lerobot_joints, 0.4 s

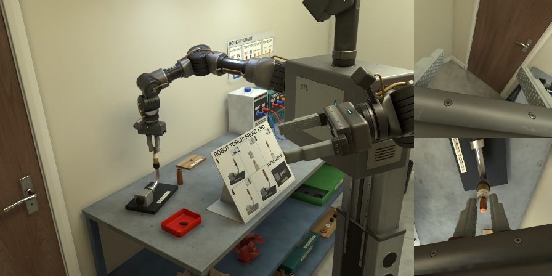R joints 108 61 -130 72 -69 15 -129, 495 -612 1066, 0 0 -100, 76 -65 0, 20. L joints 55 94 -17 141 -44 -4 -56, 457 348 1438, 86 -45 -25, -46 -89 1, 110. Torso joints 895. Camera 794 858 1688, -32 -87 -37, -93 37 -6
{"right_j1.pos": 107.6, "right_j2.pos": 61.5, "right_j3.pos": -130.0, "right_j4.pos": 72.5, "right_j5.pos": -68.9, "right_j6.pos": 14.9, "right_j7.pos": -128.9, "right_grip.pos": 18, "left_j1.pos": 54.8, "left_j2.pos": 94.0, "left_j3.pos": -16.5, "left_j4.pos": 141.0, "left_j5.pos": -44.3, "left_j6.pos": -4.2, "left_j7.pos": -56.1, "left_grip.pos": 100, "t1.pos": 894.5}

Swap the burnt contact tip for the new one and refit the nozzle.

{"right_j1.pos": 109.3, "right_j2.pos": 60.7, "right_j3.pos": -134.0, "right_j4.pos": 72.8, "right_j5.pos": -66.8, "right_j6.pos": 16.8, "right_j7.pos": -156.3, "right_grip.pos": 0, "left_j1.pos": 54.8, "left_j2.pos": 93.9, "left_j3.pos": -16.4, "left_j4.pos": 141.0, "left_j5.pos": -44.4, "left_j6.pos": -4.2, "left_j7.pos": -56.1, "left_grip.pos": 100, "t1.pos": 894.6}
